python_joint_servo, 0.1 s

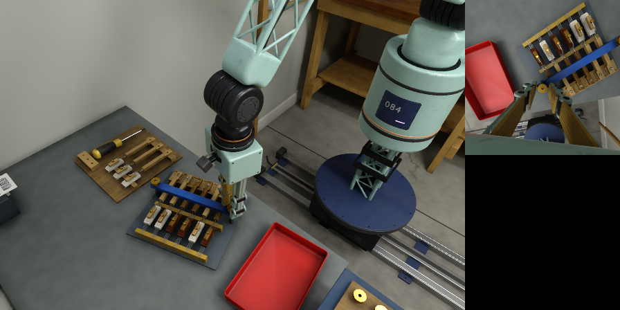R joints 12 51 97 0 32 9, 832 -166 95, 0 0 -100, -36 -93 0, 34. Torso joints 148. Base. Camera 1205 156 785, -53 -46 -72, -66 75 1
arm.servo_j([0.203, 0.892, 1.694, -0.006, 0.558, 0.166])
arm.gripper.move(0.034)
torso.move(0.148)
base.move(0.000, 0.000, 0.000)

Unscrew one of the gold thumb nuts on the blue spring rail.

arm.servo_j([0.203, 0.892, 1.693, -0.004, 0.559, 0.504])
